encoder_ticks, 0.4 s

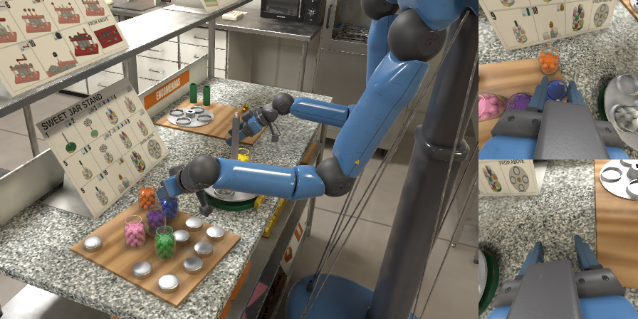R joints 0 -16 114 0 -48 0, 506 -216 915, 77 0 -64, 0 -100 0, 62. L joints 13 14 87 41 -75 -60, 629 199 942, 53 -52 -66, -70 -71 0, 39. Torso joints 745. Base. Camera 359 1175 1623, 7 -87 -50, -99 -11 4
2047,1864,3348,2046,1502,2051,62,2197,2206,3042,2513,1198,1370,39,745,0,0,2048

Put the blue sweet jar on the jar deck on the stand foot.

2047,1864,3348,2046,1503,2051,62,2197,2208,3069,2509,1173,1388,0,745,0,0,2048
